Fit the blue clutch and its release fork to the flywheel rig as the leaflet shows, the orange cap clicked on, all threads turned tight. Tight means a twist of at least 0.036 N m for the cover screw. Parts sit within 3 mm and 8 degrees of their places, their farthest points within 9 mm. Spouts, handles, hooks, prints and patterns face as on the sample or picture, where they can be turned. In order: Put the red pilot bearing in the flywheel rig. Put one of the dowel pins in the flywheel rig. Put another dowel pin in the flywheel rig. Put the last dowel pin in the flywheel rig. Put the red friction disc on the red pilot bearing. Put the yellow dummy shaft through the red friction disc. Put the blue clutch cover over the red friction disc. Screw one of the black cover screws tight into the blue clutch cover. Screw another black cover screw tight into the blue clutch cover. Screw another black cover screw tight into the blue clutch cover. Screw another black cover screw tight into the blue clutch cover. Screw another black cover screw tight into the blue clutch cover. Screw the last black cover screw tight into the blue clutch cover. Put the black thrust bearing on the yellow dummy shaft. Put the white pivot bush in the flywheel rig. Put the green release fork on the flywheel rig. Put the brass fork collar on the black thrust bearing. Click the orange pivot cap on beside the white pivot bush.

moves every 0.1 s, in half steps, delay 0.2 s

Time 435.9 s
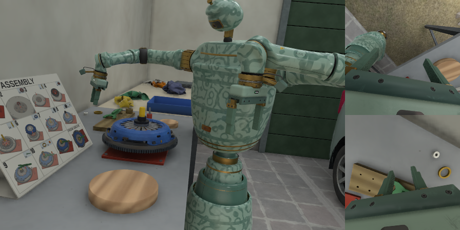C513 R402577595481598498456493590040e460512647 L553553436500600499421499439110e626508432

R446532567491536505500
R451534562491534505500e507504509
R462534544493528504500
R480532518497516503500
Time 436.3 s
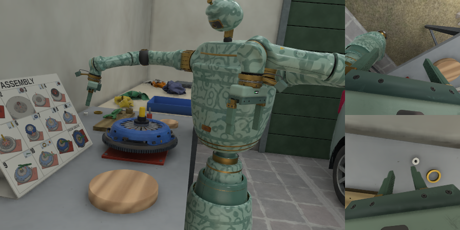C513 R390583611478597497481498598040e461514648 L553553437500600499421499439110e626508432

R494528500
hold
hold
hold
